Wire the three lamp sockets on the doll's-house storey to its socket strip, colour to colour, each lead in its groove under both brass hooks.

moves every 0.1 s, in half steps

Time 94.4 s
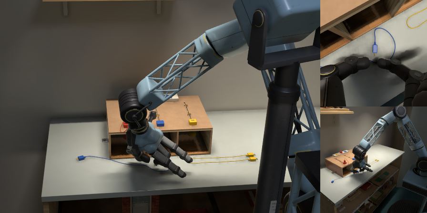C527 R498738619523592533590493457014t500480658i530625657m500517660r470625657e573604579

hold
R500500500
R504510500500498502500
R508522501498496502500
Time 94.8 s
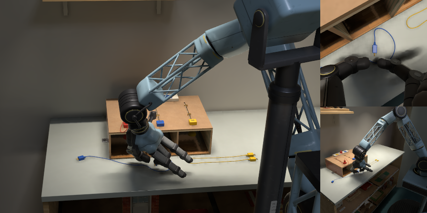C527 R498738619523592533590493457014t500481658i530625657m500517660r470625657e573604580

R510524505
R509512511
R509502513
R507500515
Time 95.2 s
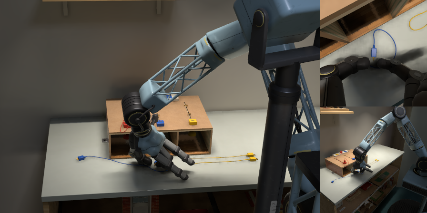C527 R500742620522592532591493459014t500481658i530625657m500517660r470625657e574605581

R505500513
hold
hold
Rm500499500
Rt500504500m500495500
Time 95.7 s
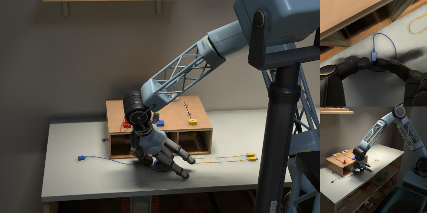C527 R501742622522592532591493458013t500481658i530625657m500517660r470625657e574605582

Rm500495500
Rt500505500m500495500
Rt500504500m500495500
Rt500501500m500498500
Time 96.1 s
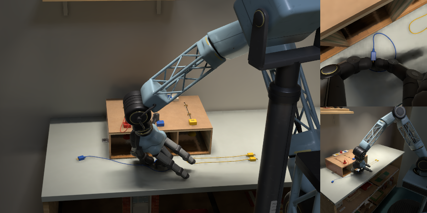C527 R501742622522592532591493459004t500485658i530625657m500512661r470625657e574605582

Rt500500499i500498502m500497498r500499501
Rt500501498i500493506m500496497r500495504
Rt500502498i500493506m500495497r500493506
R500498500i500492506m500496498r500493506
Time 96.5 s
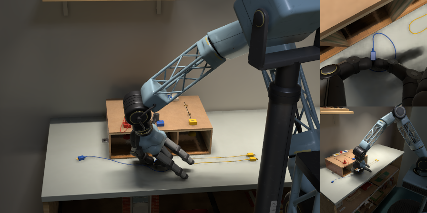C527 R501742622522592532591493459004t500484658i530619662m500511660r470619662e574605582

R500492500i500492506r500492506
R500486500i500492506r500494504
R500484500t500503499i500492505
R500488500r500495503
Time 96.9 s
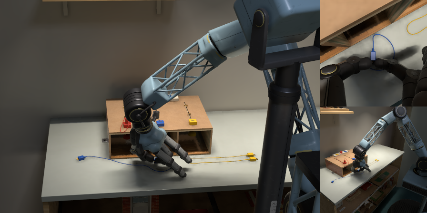C527 R501739622522592532591493459004t500484658i530609669m500511660r470612667e575604581

Ri500496502r500494504
Rt500502499m500497499
Ri500501500r500498501
R500498498i500502499r500501499
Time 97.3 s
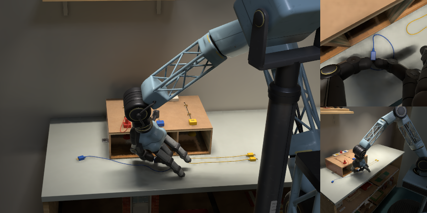C527 R501739622522592532591493459004t500484658i530607670m500511660r470607670e575604580

R501478488503516506500i500503499r500502498
R503450472509538515500i500502499r500503498
R507440465508558523500
R513452467505568529500i500502499
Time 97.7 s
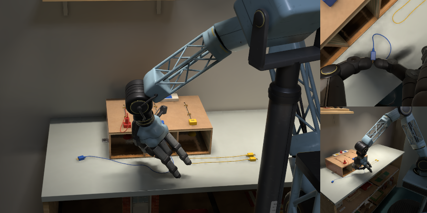C527 R501731617520593531579503439004t500484658i530610669m500511660r470610668e577598573

R516468475501574530500
R518470476499576532500
R516472475499574534500i500504497m500496498r500499501
R518474478499574534500t500503498i500503497r500498501
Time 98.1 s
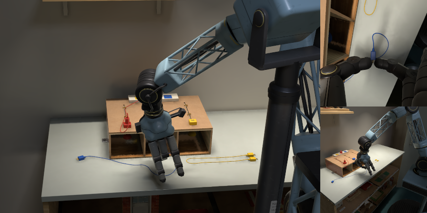C527 R505724611511597523528519406004t500484658i530614666m500511660r470610668e583591562

R518476478499574532500i500502498r500497502
R520480482497576530500r500497502
R521494486494576524500i500502498
R525512494488578517500
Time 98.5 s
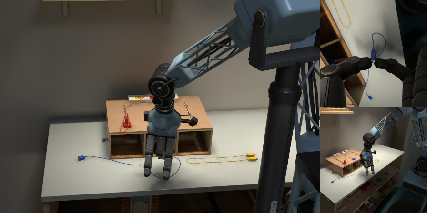C527 R509722607503599517471517406004t500484658i530609670m500511660r470607670e588585550

R524528502483578512500
R527536509479578510500
R527536511479572508500r500499501
R525536508481566506500
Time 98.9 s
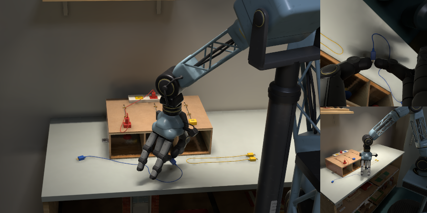C527 R514729609501600502425502434004t500484658i530608670m500511660r470606671e588587556

R522534506481564506500e518518546
R524534506481564506500e539524560
R523534510481560506500e552530567
R519532512487542505500e547530561
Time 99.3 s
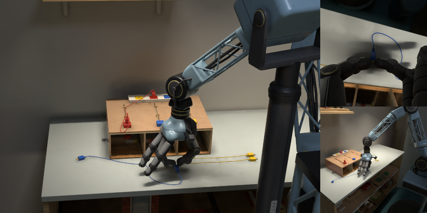C527 R518736610495599490404492472004t500484658i530608670m500511660r470606671e594592567

R511532515494524501500e535530554
R506530517e525530551
R502526516e520528544
R501516510500500502500r500500499
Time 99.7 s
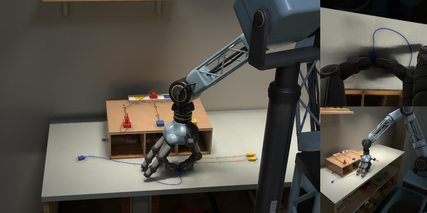C527 R520741613495599489403492479004t500484658i530608670m500511660r470606671e600598577

Rt500501499i500505497m500498499r500501499
Rt500501500i500502499m500499500r500501500
Rt500499500i500499500m500501500
Ri500498501r500499501
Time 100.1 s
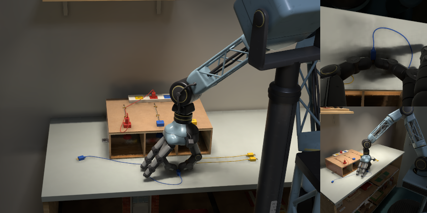C527 R519742613494599488403491479004t500484658i530608670m500512660r470607671e601599578

Rt500498500i500498501m500502500
Rt500498500i500499501m500503500r500501499
Rt500495500i500509494m500506500r500510493
Rt500495500i500513490m500506500r500513491
Ri500513490r500513490
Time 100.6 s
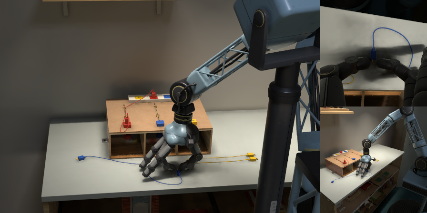C527 R519742613494599489403491479014t500480658i530615665m500517660r470614666e601599578

Ri500509493r500509492
Ri500508493
Ri500504496
Ri500502498r500508492
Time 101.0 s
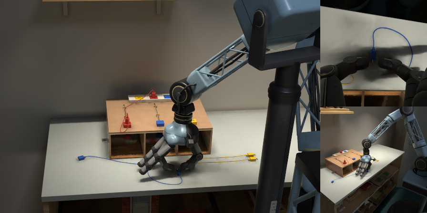C527 R519742613494599489403491479018t500478658i530624658m500519660r470618663e601599578

hold
hold
R507474509502500498500r500505496e518496496
R519450516507498495500r500505496e537492487
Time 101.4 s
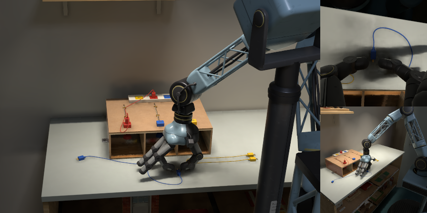C527 R520740614494599489403492479018t500478658i530624657m500519660r470621660e602598578

R546446522519498488500e530476461
R572462525528498481500e505458430
R584472526534498475500e484450412
R586474524534498475500
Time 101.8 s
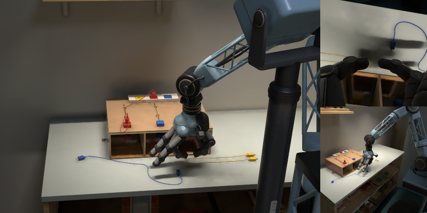C527 R533731620505600506403507477018t500478658i530624657m500519660r470624658e605591566

R580478524532498477500
R573484519526498480500e472470431
R553500515517498488500
R533514507509500493500
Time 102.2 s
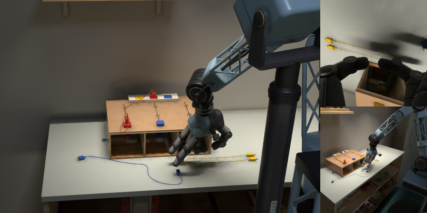C527 R547728624517595524405523479018t500478658i530624657m500519660r470624658e601585552

R518516504
hold
hold
hold
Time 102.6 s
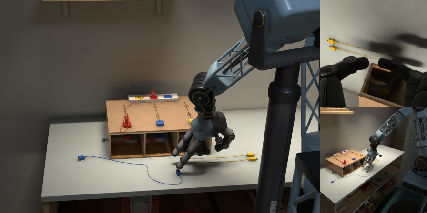C527 R549730625519595525405524479018t500478658i530624657m500519660r470624658e601585553

hold
R502504500
R502508500500498500500
hold
R500504500
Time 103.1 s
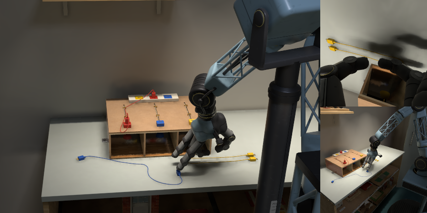C527 R550732625519595525406524478018t500478658i530624657m500519660r470624658e601586554

hold
R500502500
R500502500
hold
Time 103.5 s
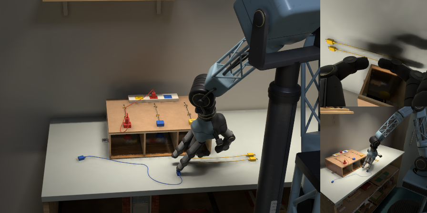C527 R549732625519595526405524478018t500478658i530624657m500519660r470624658e601586554

R502502500
R502502500
R500502500
R500502500
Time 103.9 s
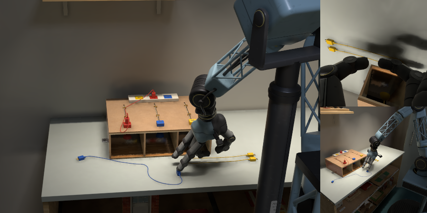C527 R550732625519595525405524478018t500478658i530624657m500519660r470624658e601586554

R500500500
hold
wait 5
R500502500
R500504500500502500500
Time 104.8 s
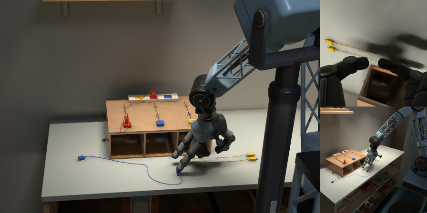C527 R550732625518595525405524478018t500478658i530625657m500519660r470624658e601586554

R502504500i500501500
R506504501
R508502501
R508502501
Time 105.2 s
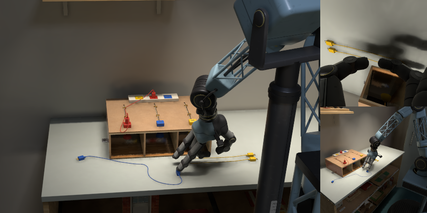C527 R550733625518595525405524479018t500478658i530626656m500519660r470624658e601586555

R508502501i500498501
R508502501
R508502503i500498502
R508502503i500497503
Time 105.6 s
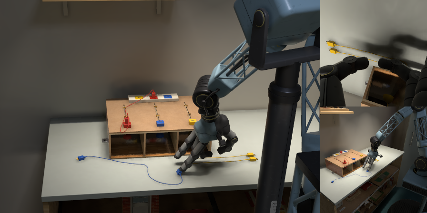C527 R552733625518595525405523479018t500478658i530622660m500519660r470624658e602586554

R506502503i500498502
R508502501i500499500
R508504501i500501499
R508504501i500503496
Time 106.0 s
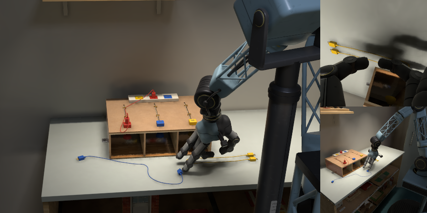C527 R554734625518595525405524479018t500478658i530621660m500519660r470624658e602586554

R506502503i500504496
R506502503
R506502503i500502499
R506502501
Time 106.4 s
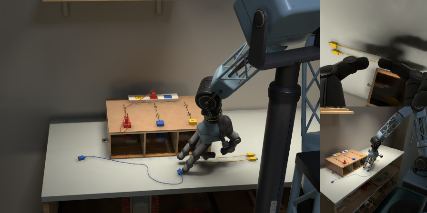C527 R555734626519595525405524479018t500478658i530625656m500519660r470624658e602586554

hold
hold
hold
R506500501
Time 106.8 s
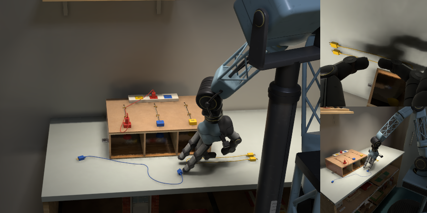C527 R555735626519595525405524479018t500478658i530625657m500519660r470624658e602586554

R510498501
R514496503
R514494503
hold
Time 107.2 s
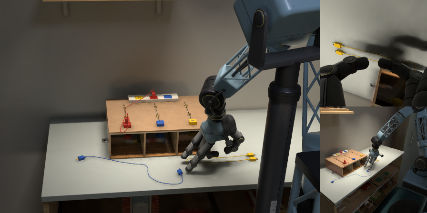C527 R558734627519595525405524479018t500478658i530625657m500519660r470624658e603585553

hold
hold
R492488497
R482478496
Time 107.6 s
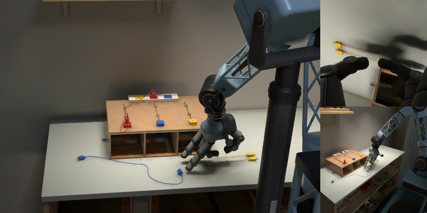C527 R557733626519595525405524479018t500478658i530625657m500519660r470624658e603585552

R471478493
R464490495
R472500495
R486506497
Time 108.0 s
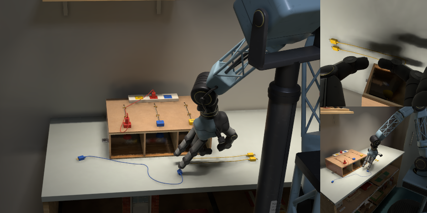C527 R551731625519595525405524479018t500478658i530625657m500519660r470624658e601585552

R498508498
R500508500
R502508500
R504506500
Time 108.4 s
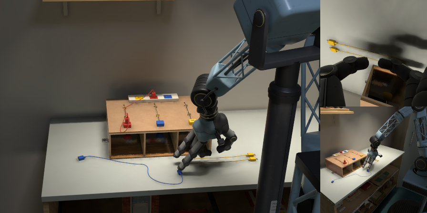C527 R551732625518595525405524479018t500478658i530625656m500519660r470624658e601586553

R504506500
R504508500
hold
hold
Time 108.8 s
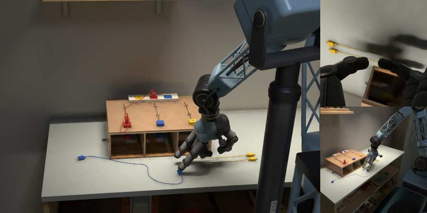C527 R552733625517595525405523479018t500478658i530627655m500519660r470624658e601586554

Ri500498501
hold
Ri500499501
Ri500498502
